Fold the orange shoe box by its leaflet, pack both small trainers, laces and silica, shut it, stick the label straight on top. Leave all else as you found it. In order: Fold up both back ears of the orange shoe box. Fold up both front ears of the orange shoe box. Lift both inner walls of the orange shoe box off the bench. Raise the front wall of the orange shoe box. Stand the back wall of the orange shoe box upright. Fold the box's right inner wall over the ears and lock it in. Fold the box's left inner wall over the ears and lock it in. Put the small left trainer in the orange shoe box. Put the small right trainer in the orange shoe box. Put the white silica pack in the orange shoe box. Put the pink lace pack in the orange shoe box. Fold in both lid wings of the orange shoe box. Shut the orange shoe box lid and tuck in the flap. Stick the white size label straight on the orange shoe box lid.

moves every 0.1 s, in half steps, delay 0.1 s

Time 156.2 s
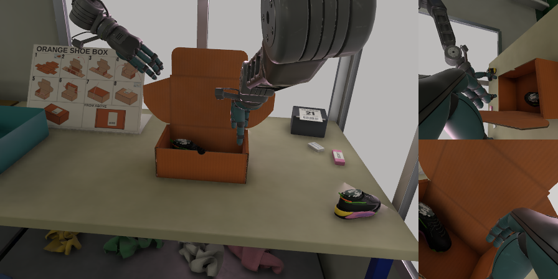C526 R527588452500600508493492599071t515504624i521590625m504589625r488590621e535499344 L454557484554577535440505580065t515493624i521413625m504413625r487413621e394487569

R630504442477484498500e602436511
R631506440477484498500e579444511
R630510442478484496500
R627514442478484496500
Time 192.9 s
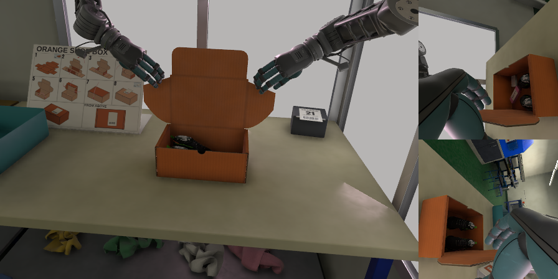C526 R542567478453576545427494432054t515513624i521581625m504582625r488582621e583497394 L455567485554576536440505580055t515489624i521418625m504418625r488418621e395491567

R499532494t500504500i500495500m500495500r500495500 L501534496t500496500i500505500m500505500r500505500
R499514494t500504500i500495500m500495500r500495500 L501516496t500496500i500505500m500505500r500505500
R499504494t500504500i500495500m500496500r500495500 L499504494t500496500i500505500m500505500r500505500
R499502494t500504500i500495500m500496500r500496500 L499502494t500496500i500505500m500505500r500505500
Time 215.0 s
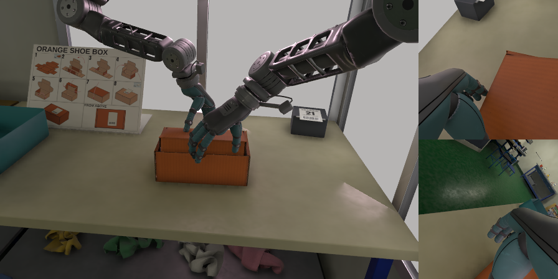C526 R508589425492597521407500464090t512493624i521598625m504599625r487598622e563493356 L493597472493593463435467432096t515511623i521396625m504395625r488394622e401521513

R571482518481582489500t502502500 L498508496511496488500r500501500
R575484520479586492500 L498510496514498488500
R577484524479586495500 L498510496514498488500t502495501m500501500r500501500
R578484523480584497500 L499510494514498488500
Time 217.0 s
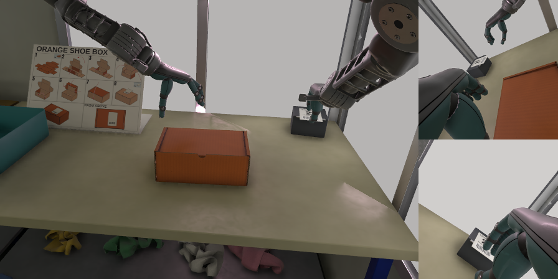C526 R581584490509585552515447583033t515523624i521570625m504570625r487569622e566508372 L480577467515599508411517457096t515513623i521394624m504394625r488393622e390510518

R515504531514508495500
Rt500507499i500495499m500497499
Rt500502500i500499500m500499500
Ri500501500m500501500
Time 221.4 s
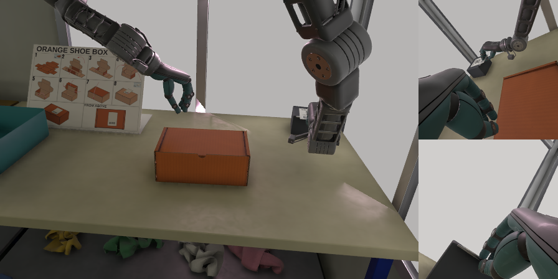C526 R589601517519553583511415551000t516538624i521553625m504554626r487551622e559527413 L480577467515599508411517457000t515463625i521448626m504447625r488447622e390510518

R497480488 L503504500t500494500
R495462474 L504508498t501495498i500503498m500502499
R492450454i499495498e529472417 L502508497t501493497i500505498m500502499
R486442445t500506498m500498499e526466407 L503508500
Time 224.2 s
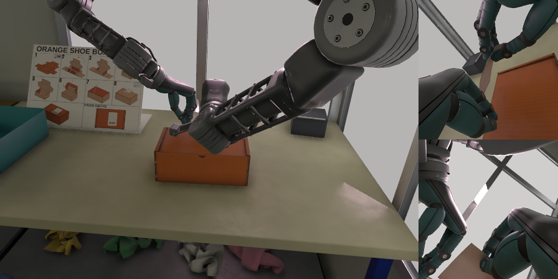C526 R502572458507553585504415553000t515541623i520553625m504551625r488547621e544508354 L483586467515599508411517457000t515459624i521449626m504450625r488449622e394514516

R500548483 L505500496500498500500i500503499
R499544477 L505500496
R499542474 L504500498500498500500
R499542474 L504500498
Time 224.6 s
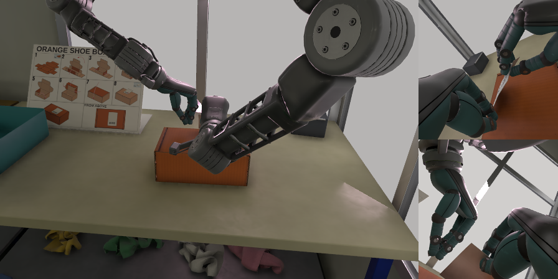C526 R502581454507552585505415552000t515541623i520553625m504551625r488547621e542512356 L484586466515599508412517456000t515459624i521449626m504450625r488449622e394515515

R499544474 L504500498500498497500t501496499
R499544477 L505500496
R499544482 L505500496500498500500
R500528490t500505499i500494498
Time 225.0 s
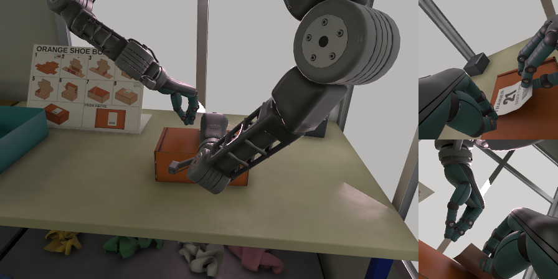C526 R501590449507552585505415552000t515541623i520553625m504551625r488547621e540515359 L485586465516598508412518455000t515459624i521449626m504450625r488449622e395515514

Li499504499
hold
hold
Lt501497499i500503499
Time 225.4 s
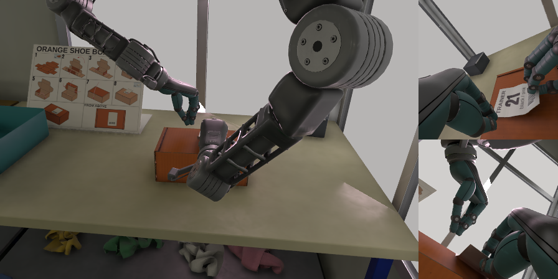C526 R501591449507552585505415552000t515540623i521552625m504552625r488547621e539516359 L485586465516598508413518455000t515459625i521449626m504450625r488449622e395515513

Li500502499
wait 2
Lt501496499
hold
Lt501496498
Lt500497498i500499500
Lt501496498
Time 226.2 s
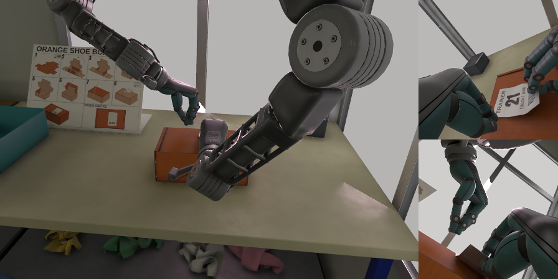C526 R501591449507553585505415552000t515540623i521552625m504552625r488547621e539516359 L485586465516598508413518455000t514461624i521451625m504451625r488449622e395515513

Li501500500
R500502500500498500500 Lt501495499
R502502497500492500500
R505502496500488500500 Li500499500
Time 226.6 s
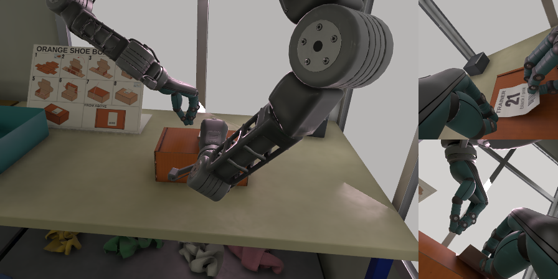C526 R501591449505553585504415552000t515540623i521552625m504552625r488547621e540516359 L485586465516598508413518455000t514461624i522451625m504451625r488449622e395515513

R506500495500488500500t501507498i500493497e524492505
R504500498499490502500
R501500498
Lt500496498
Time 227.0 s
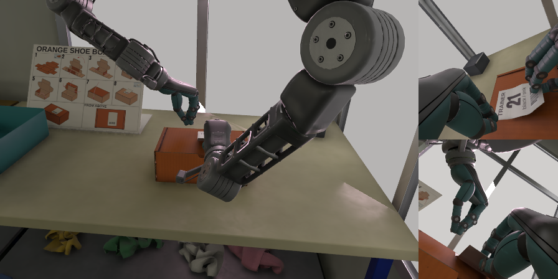C526 R502591448500553585500415553000t516540623i522551625m504552625r488547621e543515360 L485586465516598508413518455000t514460624i521451625m504451625r488449622e395515513

hold
hold
hold
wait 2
R499498502
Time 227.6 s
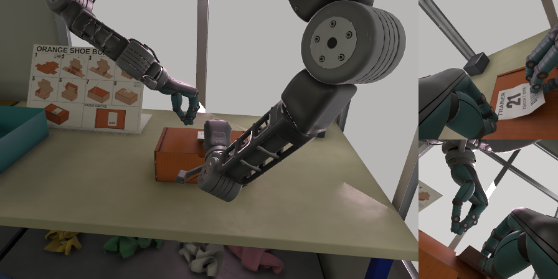C526 R502591448500553585501415553000t516540624i522551625m504552625r488547621e543515360 L485586465516598508413518455000t514461624i521452625m504451625r488449622e395515513

hold
hold
hold
L529504501i500498500
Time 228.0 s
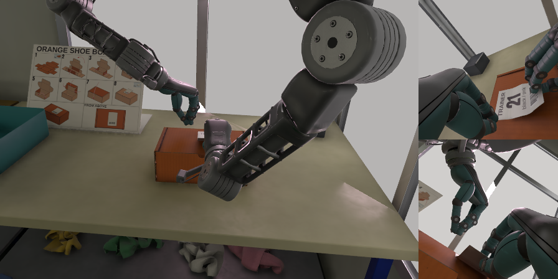C526 R502591448500553585501415553000t515540623i522551625m504552625r488547621e543515360 L485586465516598508413518455000t514461624i521452625m504451625r488449622e395515513

L558508503
L573514502
L561520498
L547526497
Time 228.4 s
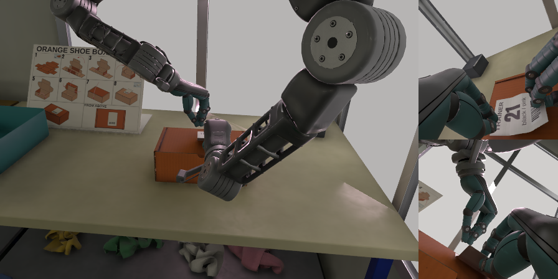C526 R502591448499553585501415553000t516540624i522551625m504552625r488547621e543515360 L495588465516598508413518455000t514461624i521452625m504451625r488449622e401521508

L536530499
L520534500
L508532499
L500522500
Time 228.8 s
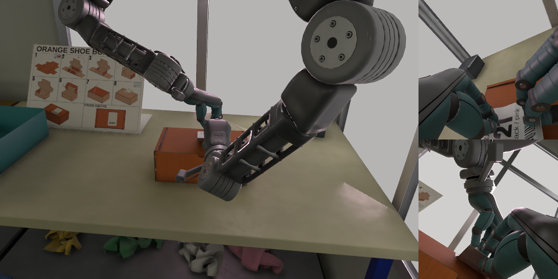C526 R502591448500553585501415553000t516540624i522551625m504552625r488547621e543515360 L502594465516598508413518455000t514460624i521452625m504451625r488449622e406524506

Lt501496499i501499500
Lt502492498i500502499m500502499
Lt502491497i500503498m500503499
Lt502492497i500502498
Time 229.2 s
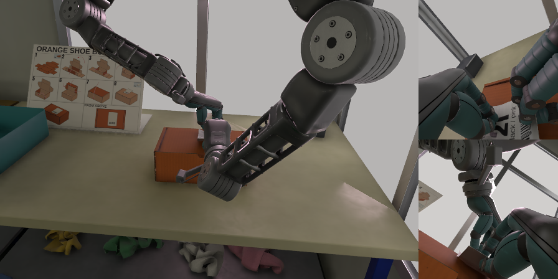C526 R502591448500553585501415553000t515540624i522551624m504552625r488547621e543515360 L502595464516598508413517455000t513458623i522452625m504450625r488449622e406524506

R500498500t501504499i499497499m500499500
R499496502t499500500i500499500m500499500 Lt502492497i499502498
R500492503t500498500i500502500m500502500r500502500
R500492503t500496500i501504500m500504500r500505500 Lt503491498
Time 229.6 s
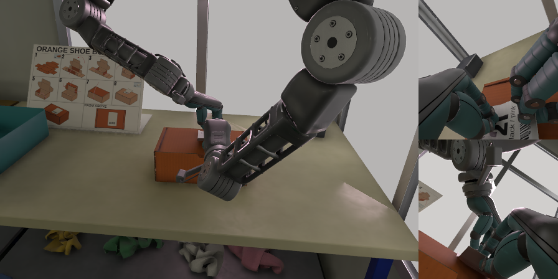C526 R502591448499553585501415553000t515539624i521552625m504552626r488547621e543514360 L502595464516598508412517455000t513458622i522452625m504450625r488449622e406524506

R500492503t501499500i500501500m500502500r500502500
R500494503t500498500i500502500m500502500r500502500 Li499503498
R502492501t501487500i500512500m500511499r500514501 Lt503490497
R502492501t501481500i500516500r500521501
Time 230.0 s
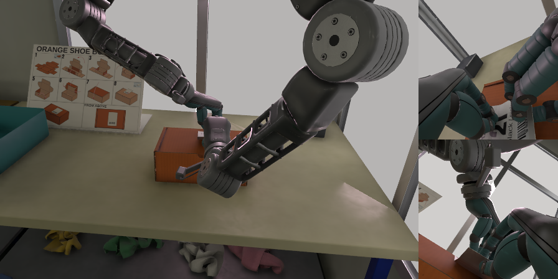C526 R502589449499553585501415553004t515536624i522555625m504556625r488551621e544513359 L502595464516598508412517455000t513458623i521452625m504450625r488449622e406524506

R500492503i500511501m500511500r500512500 Li499505498
R500494500t500485499i499510501m500511501r500510500
R501494498t500489499r500507500
R500494497
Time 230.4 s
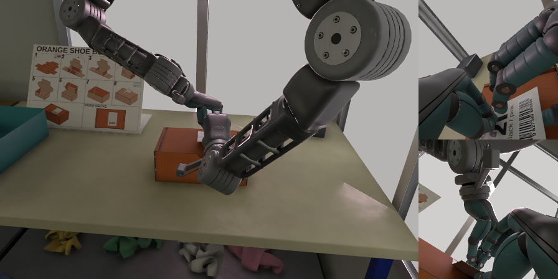C526 R502588450499553585501415553042t515515624i521572626m504572625r488570621e544513359 L502595464516598507412517455000t513458623i520452625m504450625r488449622e406524506

R499494484r500503500 Li500505498
R499494462t500498500
R498496439t499500501
R496496428t499502501
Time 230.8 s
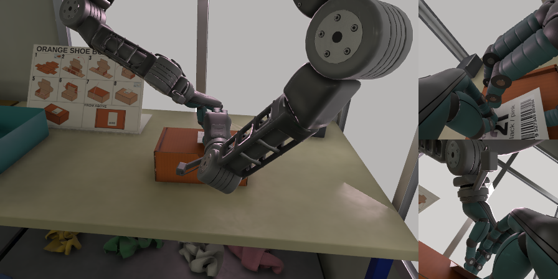C526 R502587446499552585501415552048t515511624i521574626m504574626r488575621e544511356 L502595465516598508413518455000t513457623i521452625m504450625r488449622e406524506

R515490426t500507501 L498496503
R543478408t500507500 L498470503
R571460391t500505500 L499460484i499504498
R586444397 L501474456t504490497
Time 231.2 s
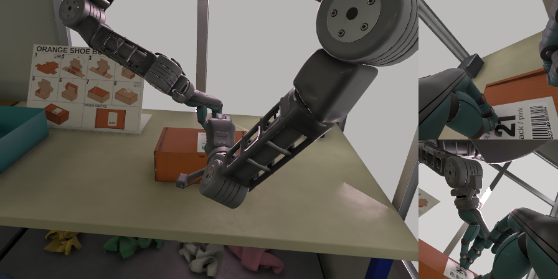C526 R506584429499553585501415553042t515517624i521574626m504574626r488575621e547500349 L502591465516598508413518455000t512458623i521452625m504450625r488449622e405523506

R574448430 L500502453
R541472465 L500520470t504489497
L499532492
L498536499t504491497
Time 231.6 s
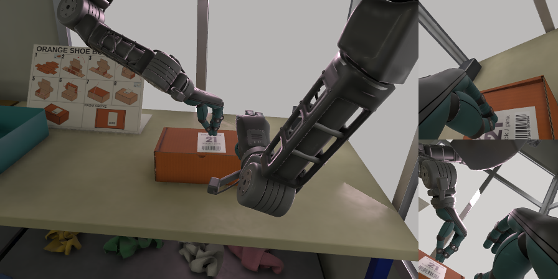C526 R518575416499553585500415553041t515519624i521574626m504574626r488575621e550489345 L501592457516598508413518455000t512458624i520452625m504450625r488449622e407523501

L500528497t503498500i500499500m500500499
Lt503499499i501499500
L500498500t504496499i501501500m500502499
L500470500t504492497i500504498m500504498
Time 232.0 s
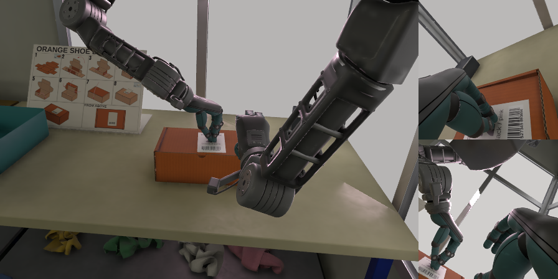C526 R518576416499553585501415553041t515519624i521574626m504574626r488575621e550490345 L501595457516598508413518455000t512457623i521451625m504448625r488449622e408524501

L500458483t503495498i500502499m500503499
L498472456t502499499i500500499m501501499
L499500447m501501500
L501522466t501499500i500501500
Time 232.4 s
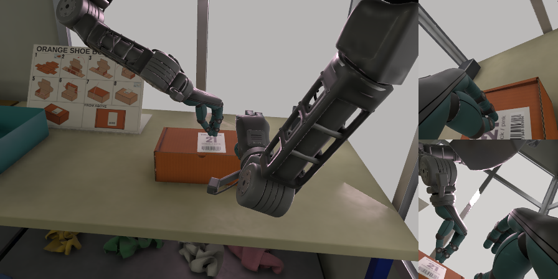C526 R518576416499553585501415553041t515519624i521574626m504574626r488575621e550490345 L501590452516598508412518455000t513457623i522449625m504449625r488449622e408523497

L500534490t501499500
L500538497m500502499
L500530497
hold
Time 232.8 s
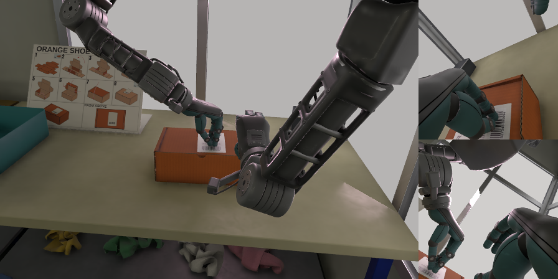C526 R518576416499553585501415553041t515519624i521574626m504574626r488575621e550490345 L501595449516598508413518455000t512457623i522449626m504449625r488449622e411524496

Lt503495499i499504498m500503499
L499512502t503492497i499506497m500504498
hold
Lt503492498i499506498
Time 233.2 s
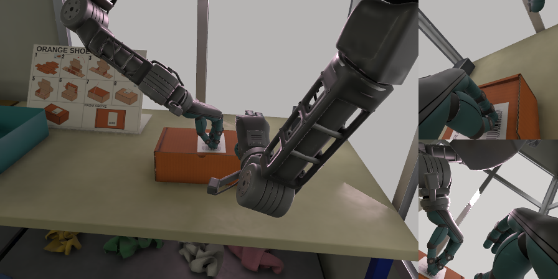C526 R518576416499553585500415553041t515519624i521574626m504574626r488575621e550490345 L501596448516598508413518455000t513456622i522450625m503449625r488449622e411524496

Lt503492498i498506498m501504499
L499504502
L499474502
L494438501t503493498m500503499
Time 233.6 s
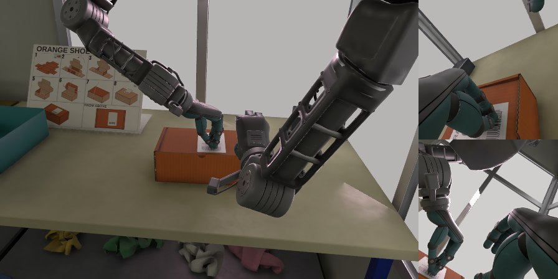C526 R518576416499553585500415553041t515519624i521574626m504574626r488575621e550490345 L501595449516598508413518455000t513455623i521449626m504449625r488449622e410524496

L473426503t502500499i500500499m500497499r499495500
R500500500 L451438509t502514501i500488501m500490500r500489500
L439450512t502521502i501480500m500481500r500479500
L442454512t501521502i500484500m500485500
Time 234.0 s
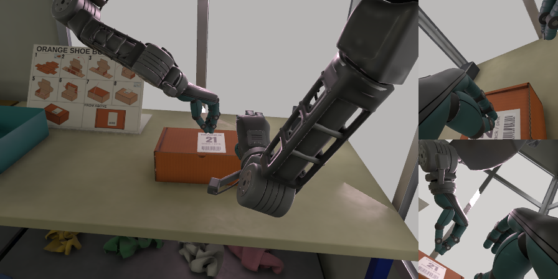C526 R518576416499553585500415553041t515519624i521574626m504574626r488575621e550490345 L495582450516598508412517455005t515463623i521442626m504442625r488441622e401518499

L462470504i500489499m500488500
hold
Lr500499500
hold
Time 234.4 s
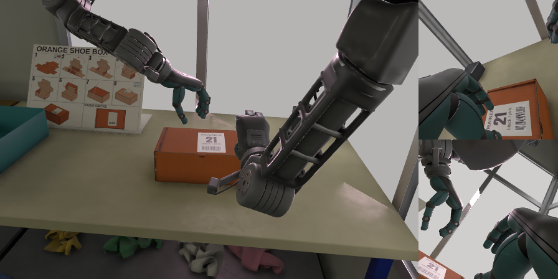C526 R518576416499553585500415553041t515519624i521574626m504574626r488575621e550490345 L488577451516598508412518455036t515479625i521428625m504427625r488427622e398515501

hold
hold
hold
hold
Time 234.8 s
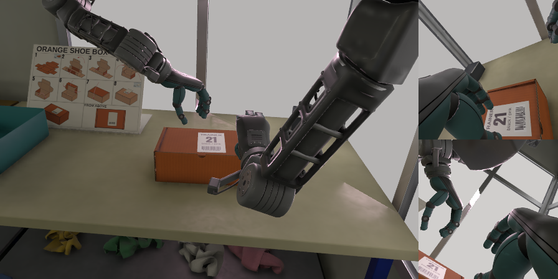C526 R518576416499553585500415553041t515519624i521574626m504574626r488575621e550490345 L489577451516598508413518455037t515479625i521427625m504426625r488427622e398515501

hold
hold
hold
hold
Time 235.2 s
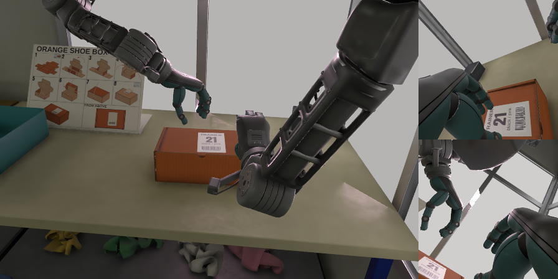C526 R518576416499553585500415553041t515519624i521574626m504574626r488575621e550490345 L489577451516598508413518455037t515479625i521427625m504426625r488427622e398515501

done
